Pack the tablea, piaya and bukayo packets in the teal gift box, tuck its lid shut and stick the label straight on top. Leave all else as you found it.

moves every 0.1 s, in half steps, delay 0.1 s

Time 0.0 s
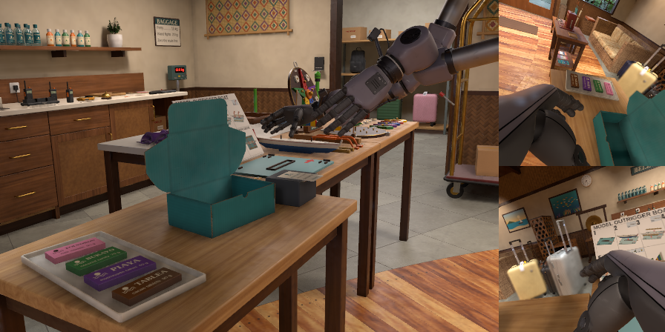C513 R522556631437557448428480566096t515488623i526605624m505606625r484606622l460602603e634501609 L544528514443559558554474580096t515512623i526395624m505394625r484394622l460398603e656480471

hold
B499502498
B497508491
B494516482
B491525472
B488532464
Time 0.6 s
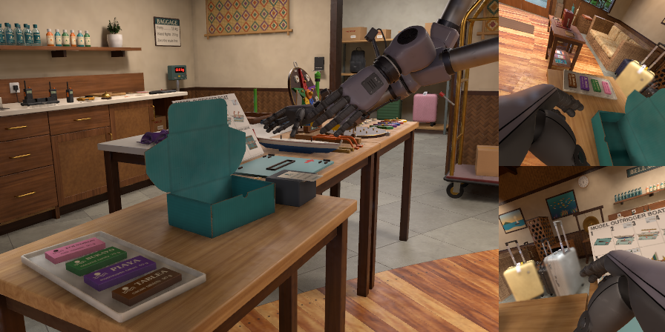C513 R524556631435557451430480569096t515488623i526605624m505606625r484606622l460602603e635501606 L541528513445559560557474578096t515512623i526395624m505394625r484394622l460398603e653480467

B486539457
B484546450
B482552443
B481556438
B480560433
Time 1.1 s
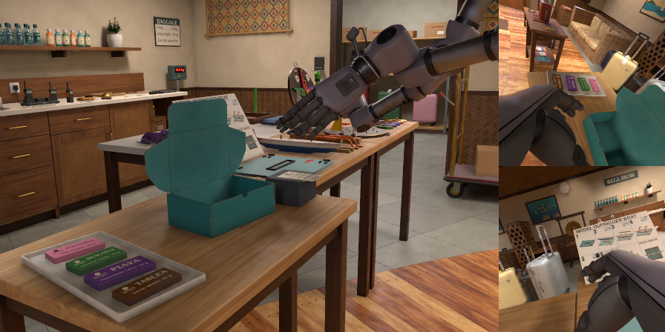C513 R535556626426558466446480582096t515488623i526605624m505606625r484606622l460602603e638501577 L527528508459559570572474564096t515512623i526395624m505394625r484394622l460398603e625480438

B480562431
B479565428
B478566427
B478567426
B479564429
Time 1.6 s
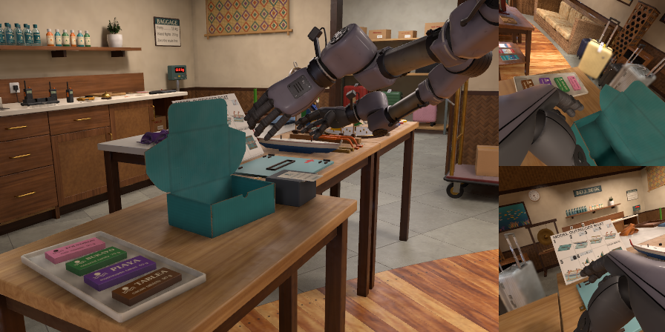C513 R546556619420557485468480593096t515488623i526605624m505606625r484606622l460602603e635501550 L509528505478559578586474545096t515512623i526395624m505394625r484394622l460398603e592480417

B480562432
B481559435
B482554440
B483550444
B485543452
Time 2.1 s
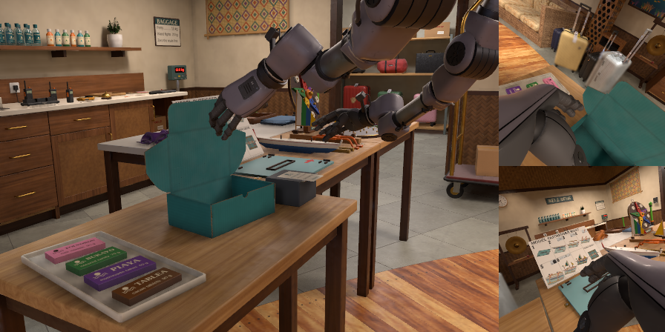C513 R556556608418557507494480598096t515488623i526605624m505606625r484606622l460602603e621501514 L490528509499559581594474520096t515512623i526395624m505394625r484394622l460398603e541480400

B487536460
B489529467
B492521476
B495513485
B497506493
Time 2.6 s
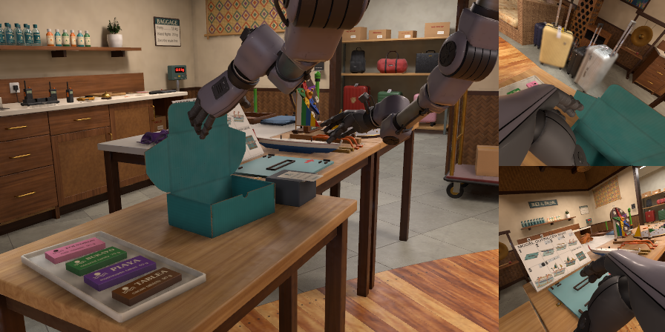C513 R559556603420557516505480598096t515488623i526605624m505606625r484606622l460602603e614501502 L482528512509559580596474509096t515512623i526395624m505394625r484394622l460398603e520480398

hold
hold
hold
hold
hold
L491520481488506508500t500497501i500503501m500503500r500503500l500502501
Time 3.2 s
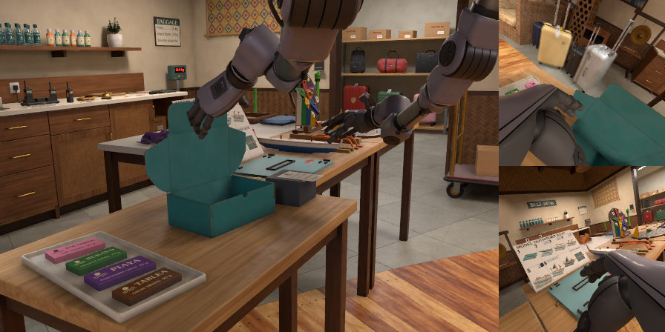C513 R559556603420557516505480598096t515488623i526605624m505606625r484606622l460602603e614501502 L482528512509559580596474509096t515512623i526395624m505394625r484394622l460398603e520480398

L479542460476512515500t500494501i499506501m500507500r501507500l501505502
L468560442465516522500t500491501i499509501m500510500r501510500l502507503
L464570432461520526500i499510500m500511500r501510500l501506503
L460576425458524526500t500495500i500504500m500505500r500505500l501505503
L457576422458524526500t500495500i500504500m500504500r500504500
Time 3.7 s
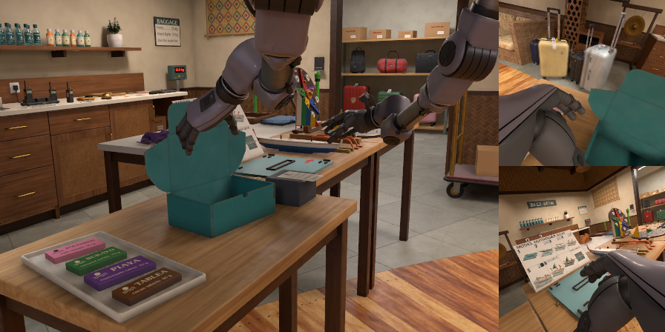C513 R559556603420557516505480598096t515488623i526605624m505606625r484606622l460602603e614501502 L475543497507580560600492499082t515503624i525406626m505405625r485405622l462405607e505472394

L458574424460524524500t500490501i500503500m500502500
L460572422460524524500t500499500i500501500m500501500r500501500l500499500
L457570422460524521500t500496500i500501500m500502500r500501500l500501500
L454568419458526520500t500503500i500499500m500501500
L454564417460528519500t500501500m500501500
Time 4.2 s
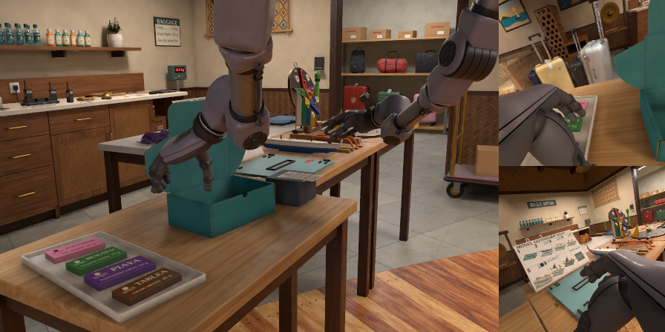C513 R559556603420557516505480598096t515488623i526605624m505606625r484606622l460602603e613501502 L465562476498596528597508478075t515497625i525408626m505407625r485407622l462408608e498469394

L456562412461530517500m500499500
L459556412460532513500
L461550415460536510500
L472536438469534505500
L483524461479526501500
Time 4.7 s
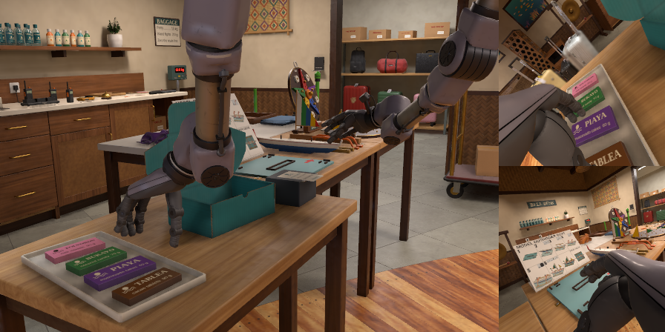C513 R559556603420557516505480598096t515488623i526605624m505606625r484606622l460602603e613501502 L452579451487599493584507446076t515498625i525408626m505407625r485408622l463412609e492468395

L492512483490514498500
hold
L500500500
L501500501500500500500
L500506500i500501500m500502500r500502500l500501500
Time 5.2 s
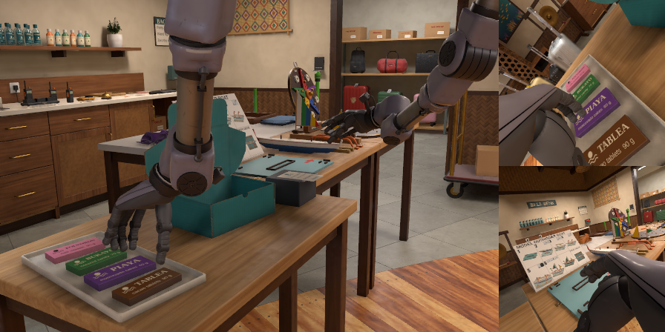C513 R559556603420557516505480598096t515488623i526605624m505606625r484606622l460602603e613501502 L450582446486598485576501436076t515498625i525408626m505407625r485408622l463412609e489467396

L499532499500494500500t500496500i500504500m500505500r500505500l501504500
L499560496500490500500t500493500i499508500m500509500r501508500l501507500
L502564496t500490500i499510500m500510500r501510500l501507499
L500552497500498500500t500490500i499511500m500511500r501511500
L499534499t500490500i499511500m500511500r501511500l501505499
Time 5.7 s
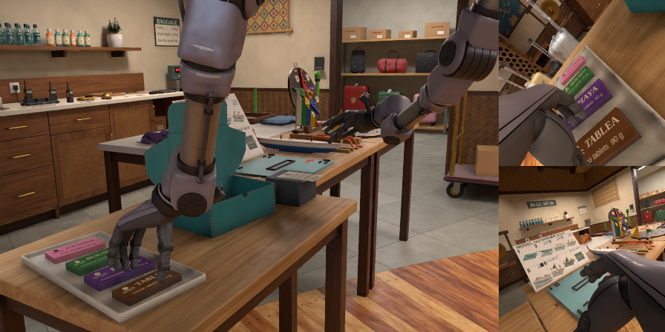C513 R559556603420557516505480598096t515488623i526605624m505606625r484606622l460602603e613501502 L450592445486598484579501439062t515492625i524415626m505416625r486415622l465421611e493476401

L500520500t500491500i500505500m500505500r500505500l500502500
L500508500t500504500i500505500m500504500r500504500l501502500
Lt500498500i500502500m500501500r500504500l501504500
Lt501492498i500504499m500503499
Lt501485498i499507499m500503499
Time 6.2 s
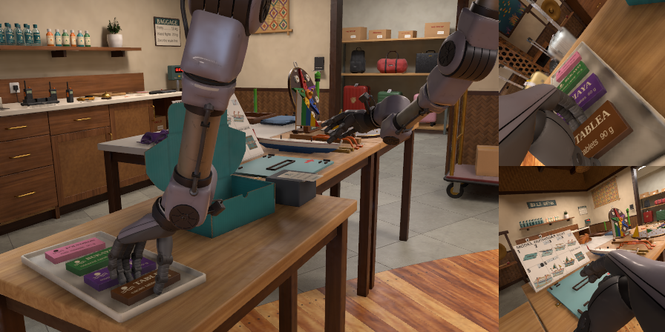C513 R559556603420557516505480598096t515488623i526605624m505606625r484606622l460602603e613501502 L450597445486598485579502439049t515488625i523424626m505424626r487426622l466426610e493479404

Lr500502500
Lt500486498i499510499m500506499r500504500l500502500
L503502497m500507499r500505500
L503494497
L503474497l500501500
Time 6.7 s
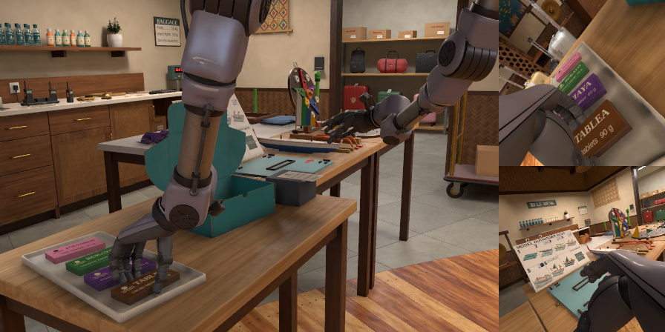C513 R559556603420557516505480598096t515488623i526605624m505606625r484606622l460602603e613501502 L450597445486598485579502439045t515485624i523425625m505424625r487428622l467430610e493479404

L499450499
L497434500
L500434500
L503458500
hold
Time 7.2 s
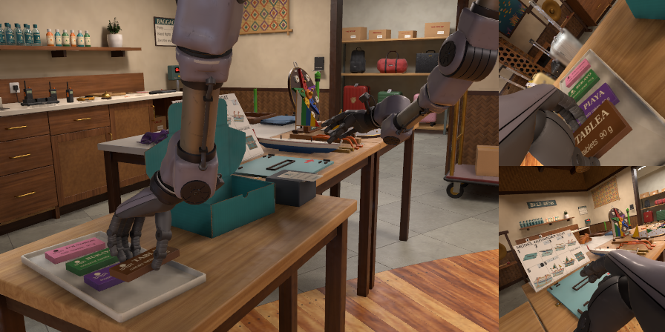C513 R559556603420557516505480598096t515488623i526605624m505606625r484606622l460602603e613501502 L450582445487598484579501439045t515486624i523426625m505425626r487429622l467430610e490468396

hold
hold
L508488526501500504500
L521476557503500509500
L533474587505500509500
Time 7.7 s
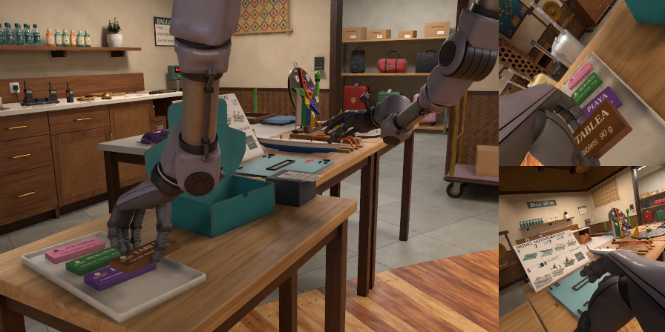C513 R559556602420557516505480598096t515488623i526605624m505606625r484606622l460602603e613501502 L451581447485598484579502439045t515486624i523426625m505425626r487429622l467431610e491468396

L539476603507500507500
L541476610507502507500
L541476613507502504500
L539476614507502502500
L541478613507502502500
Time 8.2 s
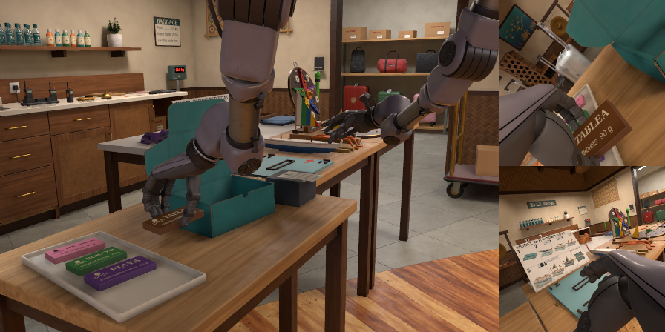C513 R559556603420557516505480598096t515488623i526605624m505606625r484606622l460602603e613501502 L460574475479597490578511439045t515486624i523426625m505425626r487429622l467431610e503480401

L541480613
L539484614503500500500
L538486619501502499500
L538490619500502497500
L538496619497502494500t501484498r500503499
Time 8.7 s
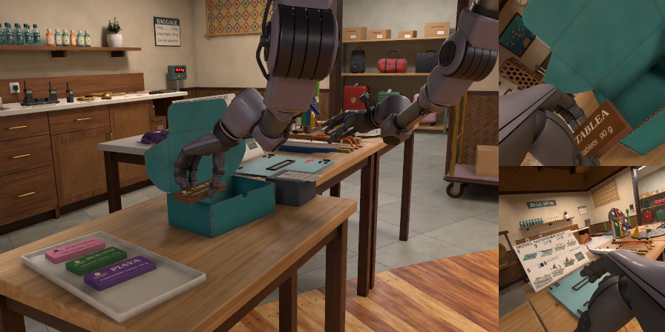C513 R559556603420557516505480598096t515488623i526605624m505606625r484606622l460602603e613501502 L471569507478597494578513438045t515486624i523426625m505425626r487429622l467431610e518497420

L538500616495504494500
L535506610492504494500
L532514601489504491500
L519532567490502493500
L507552537493502496500
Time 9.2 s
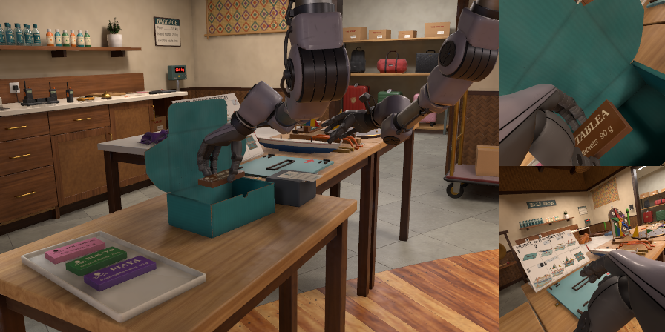C513 R559556603420557517506480598096t515488623i526605624m505606625r484606622l460602603e613501502 L481571537484598488576505435045t515486624i523426625m505425626r487430622l467431610e527506450

L498572513
L494582505
L493580504
L494570503
L499552501
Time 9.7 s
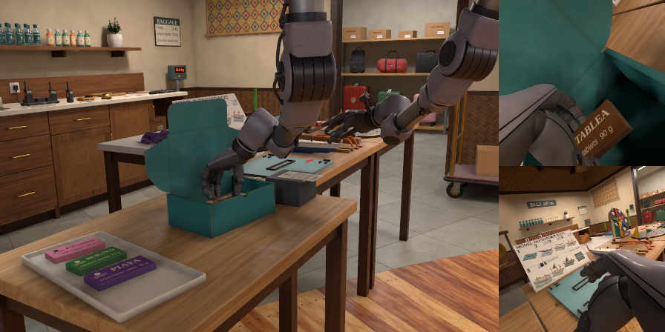C513 R559556603420557516505480598096t515488623i526605624m505606625r484606622l460602603e613501502 L481592543486598485576501435045t515486624i523426625m505425626r487430622l467431610e523507465

L500532500500500500500
L500516500
hold
hold
L500502497t500488499i500505499m500503499r500501500
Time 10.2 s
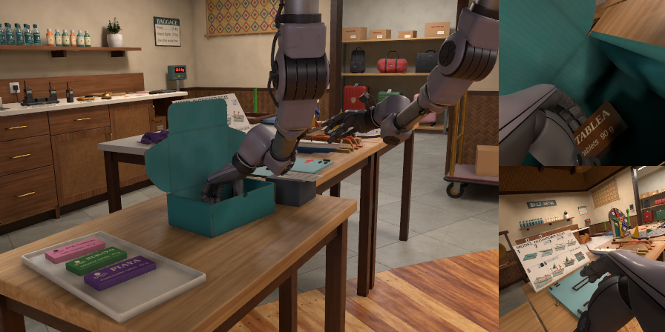C513 R559556603420557516505480598096t515488623i526605624m505606625r484606622l460602603e613501502 L480597543485598485576502435045t515486624i523426625m505426625r487430621l467431610e522507468

L500500497t500496500i500502500m500501500
L500498497t500501500i500499500m500499500r500499500
L500492497l500499500
L501472499t500501500i500499500m500499500l500498500
L504448499i500499500m500499500r500498500
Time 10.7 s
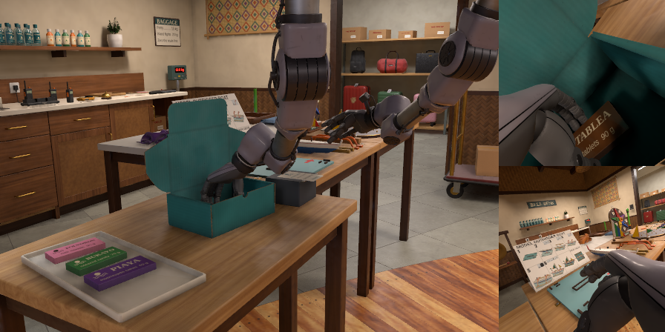C513 R559556603420557516505480598096t515488623i526605624m505606625r484606622l460602603e613501502 L481596543486598485576501435048t515488625i523425625m505425626r487429621l467430610e522507467

L504420496t500502500i500496500m500496500r500495500l499495500
L504402493t500504500i501492500m500492500r499488500l498490500
L503410489501500501500t500507500i501489500m500489500r499486500l497484500
L496430481503500503500t500509500i501489500m500488500r499485500l497485499
L480458456505500506500t500511500i501489500m500489500r499487500l497488498
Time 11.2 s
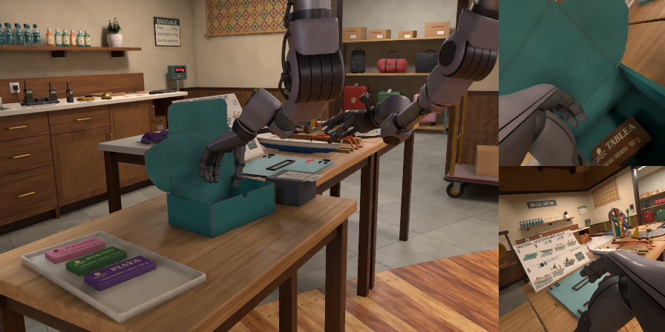C513 R559556603420557516505480598096t515488623i526605624m505606625r484606622l460602603e613501502 L481574541485598486576502435063t515493625i524415626m505415626r486416622l464415610e527507456

L462480428508500506500i501491500m500491500r499490500l498493497
L450494407508500506500t500504500
L444500396507500507500
L442506398504502507500
L441510396501502507500
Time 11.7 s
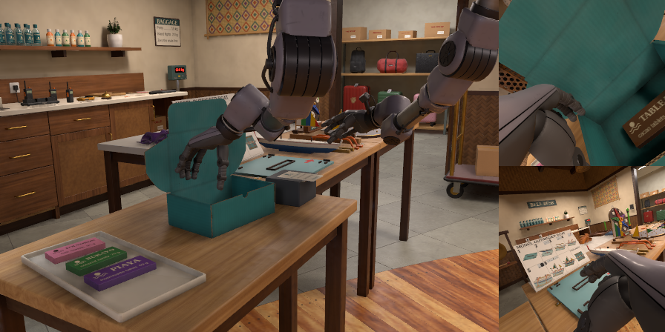C513 R559556603420557516505480598096t515488623i526605624m505606625r484606622l460602603e613501502 L470570519480598493575511435082t515502625i525405626m505405626r485405622l463409608e519503434

L441514399500502506500
L441518399
L438520399497502500500
L438522402496504498500
L439522403496504498500
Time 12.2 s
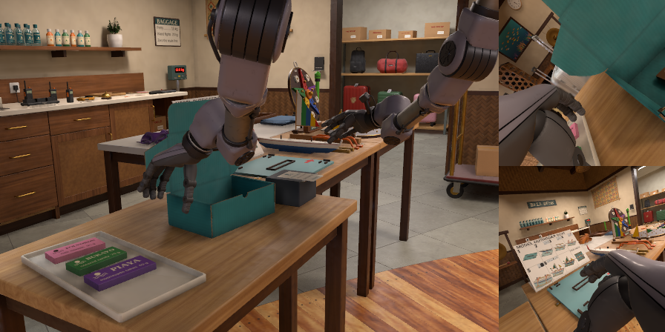C513 R559556603420557516505480598096t515488623i526605624m505606625r484606622l460602603e613501502 L453574491477597492573512433082t515502625i525405626m505405626r485405622l463409608e500489412

L438522402494502497500
L439522403492502494500
L440522408490502493500
L451522425493502490500
L466520447496502490500
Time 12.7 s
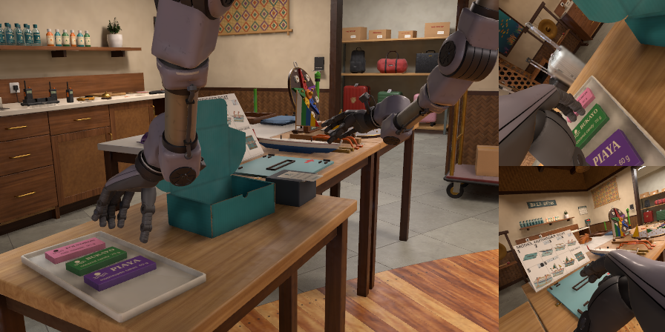C513 R559556603420557516505480598096t515488623i526605624m505606625r484606622l460602603e613501502 L436581463483598486572503430082t515502625i525405626m505405626r485405622l463409608e481472405

L482512473
hold
L501502501
hold
L500506500i500501500m500501500r500502500l500502501
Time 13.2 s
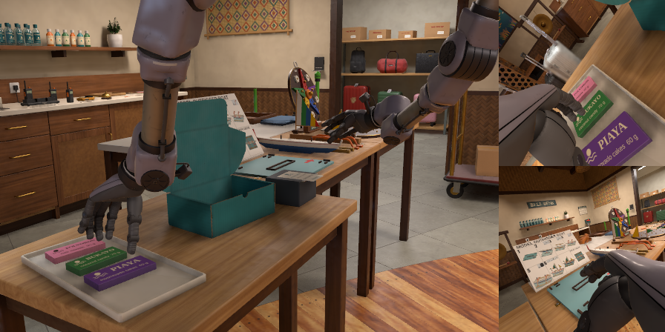C513 R559556603420557516505480598096t515488623i526605624m505606625r484606622l460602603e613501502 L434583459485598486571501430082t515502625i525405626m505405626r485405622l463409608e479471405

L499530499t500496500i500505500m500504500r500505500l501505501
L501556499500498500500t500492500i499508500m500508500r501509500l502508501
L503562500t500490500i499510500m500510500r501511500l502510500
L500552500t500490500i499511500m500511500r501511500l501505500
L499534499t500490500i499511500m500511500r501510500l501504500
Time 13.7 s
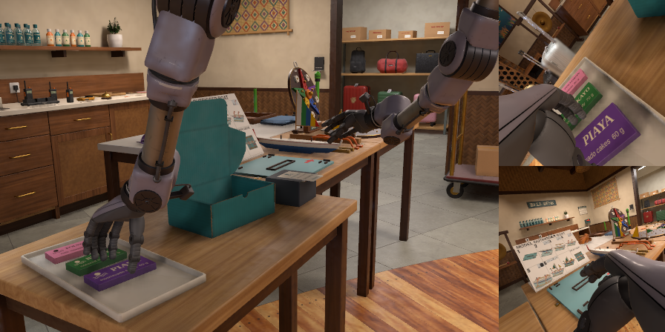C513 R559556603420557516505480598096t515488623i526605624m505606625r484606622l460602603e613501502 L435594459485598486572501430065t515494625i524414626m505413626r486415622l465420610e483479411

L500518497t500490500i500504500m500505500r500505500l501503500
L501508499t500497500i500504500m500505500r500504500
Li500502500m500501499r500504500l501504500
Lt501493499i500505500m500503499
Lt501487498i499508499
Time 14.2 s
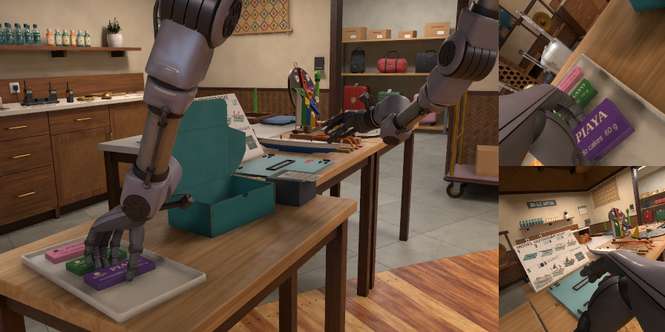C513 R559556603420557516505480598096t515488623i526605624m505606625r484606622l460602603e613501502 L434597459484598486572502431053t515489625i523421625m505421625r487424622l466425610e483482414

Lm500503499
Lt501486498i499510499m500506499r500504500l500502500
L503502497t501486499m500507499r500505500l501503500
L503494497
L501472499i499510499
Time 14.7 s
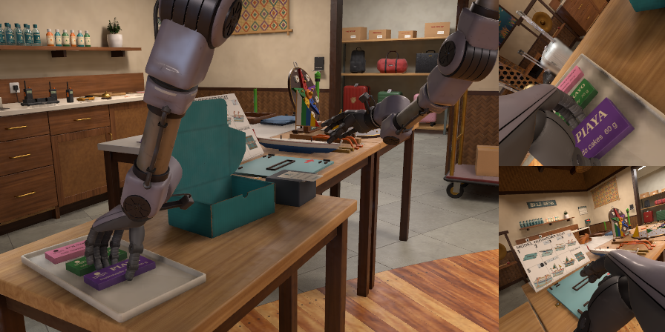C513 R559556603420557516505480598096t515488623i526605624m505606625r484606622l460602603e613501502 L434597459484598486572502430050t515487624i523422625m505422625r487426622l467427610e483482414

L497450500
L497436500
L500434500
L501458499
hold
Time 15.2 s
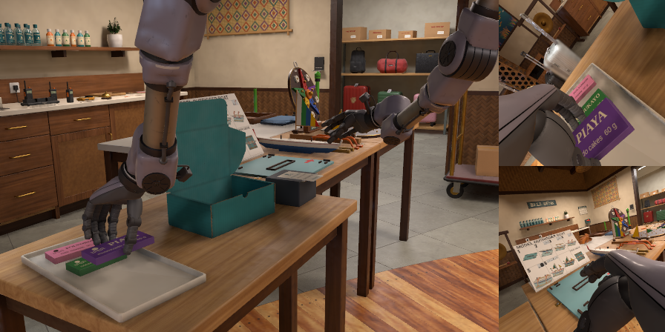C513 R559556603420557516505480598096t515488623i526605624m505606625r484606622l460602603e613501502 L434583459485598486572501430050t515488625i523423625m505423625r487427622l467428610e480472406

L501498501
hold
L501498504
L512488522503498503500
L527478543504498507500
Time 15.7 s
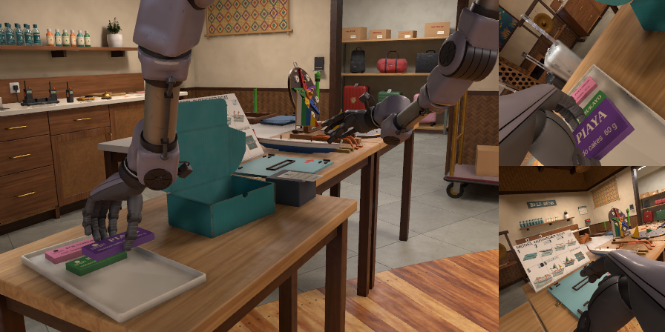C513 R559556603420557516505480598096t515488623i526605624m505606625r484606622l460602603e613501502 L435581461484598486572502431050t515488625i523423625m505423625r487427622l467428610e480471404

L542472568507498507500
L551472586510498507500
L555472596511496506500
L557474595510496505500
L557476595507498502500
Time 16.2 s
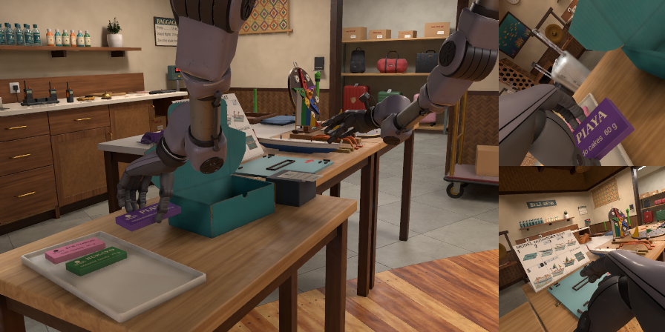C513 R559556603420557516505480598096t515488623i526605624m505606625r484606622l460602603e613501502 L447574482479597493574511433050t515488625i523423625m505423625r487427622l467428610e488478406

L557480595506498500500
L557482598506498500500t501484498i500508499m500504499
L557484598504498499500
L557488598501498499500
L558492599499498499500
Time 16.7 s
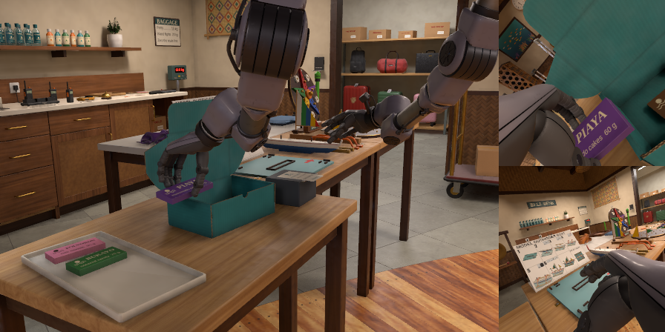C513 R559556603420557516505480598096t515488623i526605624m505606625r484606622l460602603e613501502 L464569511479598497575514436050t515488625i523423625m505423626r487427622l467428610e510497423

L557498598496500496500
L557502598493500496500
L555506594489500494500
L550514585487500493500
L534528562489500494500
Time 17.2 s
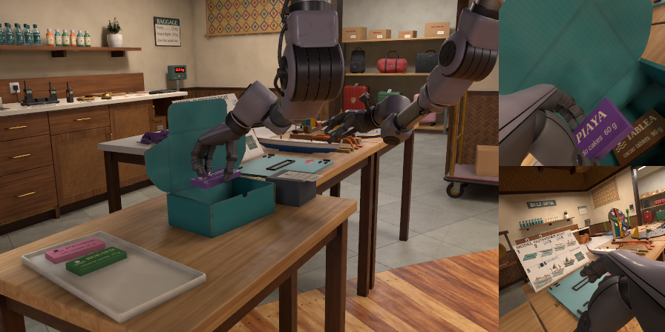C513 R559556603420557516505480598096t515488623i526605624m505606625r484606622l460602603e613501502 L478570535483598490576507435050t515488625i523423625m505422626r487427622l467428610e524506444

L517544536492500494500
L502564514
L496576507
L493572504
L494562503
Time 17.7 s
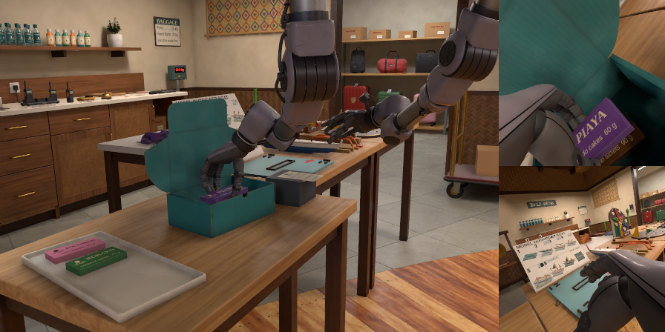C513 R559556603420557516505480598096t515488623i526605624m505606625r484606622l460602603e613501502 L481587543486598485576501435050t515488624i523423625m505422626r487427622l467428610e524507462

L497546503
L500528500
L500514500
hold
hold
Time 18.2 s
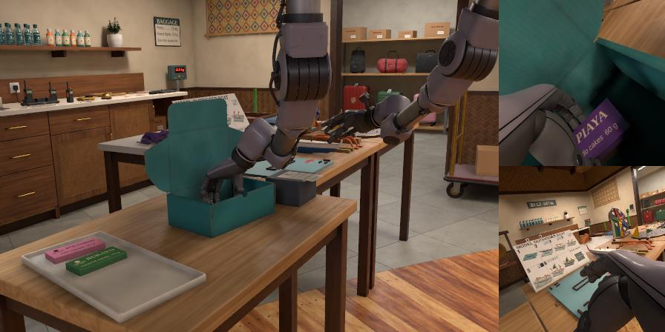C513 R559556603420557516505480598096t515488623i526605624m505606625r484606622l460602603e613501502 L480594543485598485576501435050t515488625i523423625m505423625r487427621l467428610e523507465

Lt500489499i500506500m500503500r500501500
L500502497t500496500i500502500m500501500
L500500497t500501500i500499500m500499500r500499500
L501494499l500499500
L503476497t500501500i500499500m500499500r500498500l500498500
L503452497m500499500
L504426496t500502500i500497500m500497500r500497500l499496500
L506408495t500505500i501493500m500493500r499492500l498492500
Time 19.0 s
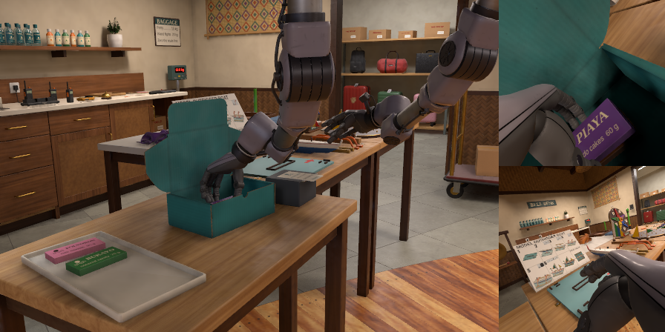C513 R559556603420557516505480598096t515488623i526605624m505606625r484606622l460602603e613501502 L481588543486598485576501435054t515490625i523421626m505421626r487426621l466427610e524507462

L500418486t500508500i501490500m500490500r499485500l497486500
L491442476503500503500t500509500i501489500m500489500r499484500l497487499
L470468454505500506500t500506500r499488500l498491499
L453484429505500506500l499495498
L440496413505500506500r500498500
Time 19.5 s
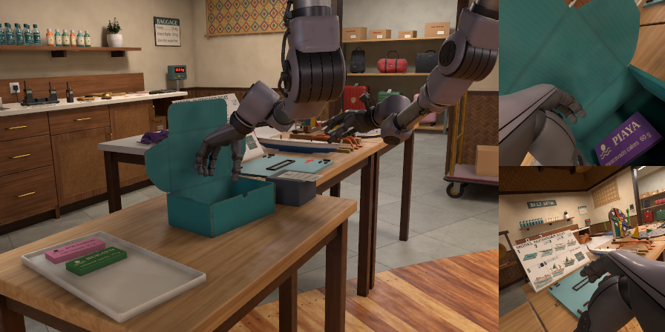C513 R559556603420557516505480598096t515488623i526605624m505606625r484606622l460602603e613501502 L479570537484598488576504435076t515499625i525408626m505408626r485408622l463412609e525506449

L433502406504500504500
L431510406501500504500t500499500l500499500
L432512413
L429516416500500503500
L425518417497500503500
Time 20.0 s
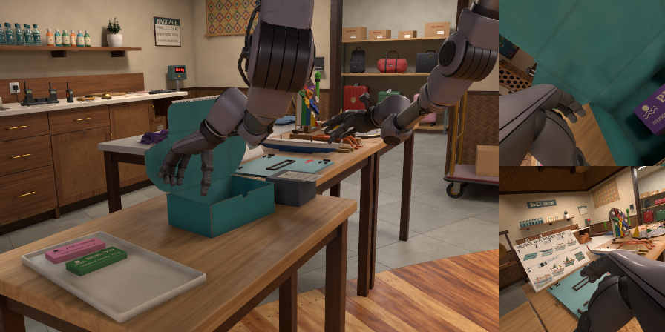C513 R559556603420557516505480598096t515488623i526605624m505606625r484606622l460602603e613501502 L461571512480598491576509435077t515500625i525407626m505407626r485407622l462407608e508499426

L419520420496500501500
L416520423496498498500
L414520427496498498500
L414520430494500497500
L414520432494498497500
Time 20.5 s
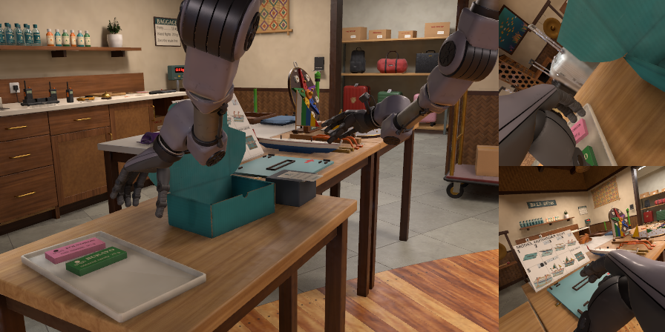C513 R559556603420557516505480598096t515488623i526605624m505606625r484606622l460602603e614501502 L439577490480597487576507435077t515500625i525407626m505407626r485407622l462408608e487486416

L414520435496498496500
L434520447497498494500
L454516463500498494500
L477510481
hold
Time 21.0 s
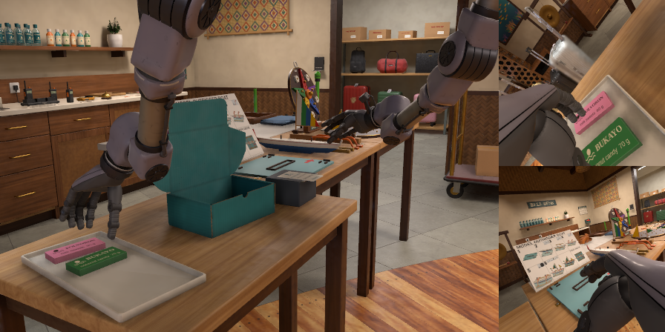C513 R559556603420557516505480598096t515488623i526605624m505606625r484606622l460602603e613501502 L420582474486598484577501436077t515500625i525407626m505407626r485407622l462408608e476479416

hold
hold
hold
hold
L501502501
hold
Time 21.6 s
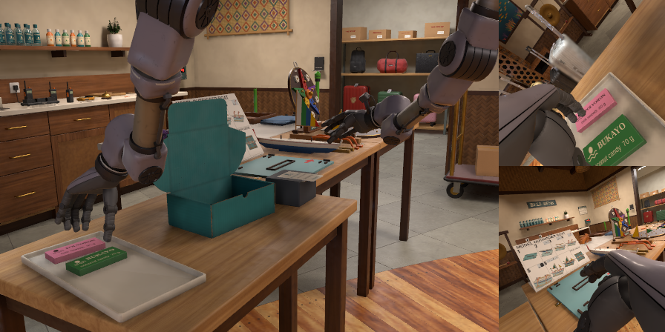C513 R559556603420557516505480598096t515488623i526605624m505606625r484606622l460602603e613501502 L419582473486598485577501436077t515500625i525407626m505407626r485407622l462408608e475478416

hold
L500500500
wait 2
L499530499t500498500i500502500m500503500r500504500l501503501
L497560500t500494500i500505500m500506500r501507500l501506502
L501566501t500491500i499509500m500510500r501510500l502509501
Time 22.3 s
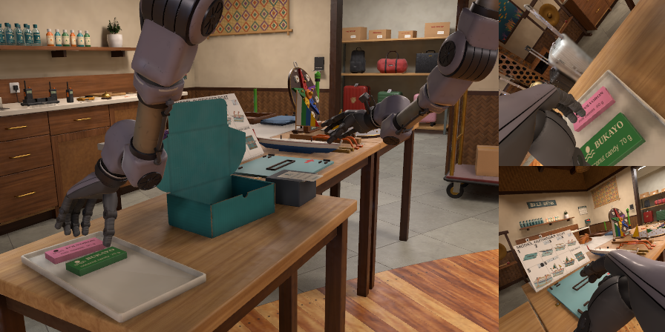C513 R559556603420557516505480598096t515488623i526605624m505606625r484606622l460602603e613501502 L418587473486598485577501436075t515499625i525408626m505408626r485408622l463409609e477481418

L501550501t500489500i499510500m500511500r501511500l502510500
L499534499t500490500i499510500m500511500r501511500l502510500
L501520499t500490500i499510500m500506500r500505500l501503500
Lt500497500i500505500m500506500r500505500l501504500
Lt500502500i500502500m500501500r500503500l501503500
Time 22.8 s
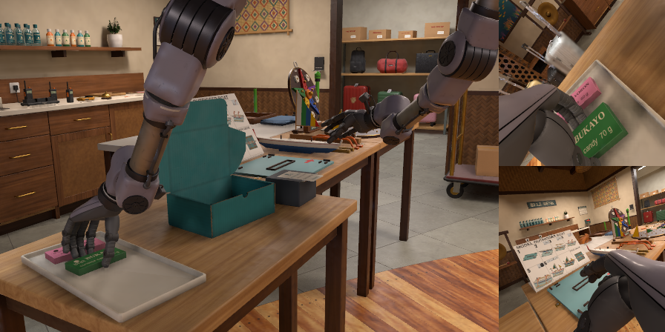C513 R559556603420557516505480598096t515488623i526605624m505606625r484606622l460602603e613501502 L418597474485598485577502436050t515486625i523421626m505422626r486422622l465422610e480489428

Lt500497500i500502500m500503499r500505500l501505500
Lt500490498i500505499m500504498
Lt501485498i499507499
Li499508499m500504499
L503502497t500486498i499510499m500507499r500504500l501502500
